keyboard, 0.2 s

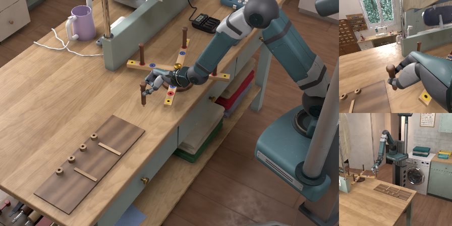R -87 1192 1306, -70 67 -24, -32 0 95, 4, tips 15 33 124, 16 59 125, 7 44 63. Camera 1358, 0 71 71, 100 -1 0

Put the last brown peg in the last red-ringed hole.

> d35 f1 w32 e5 x4
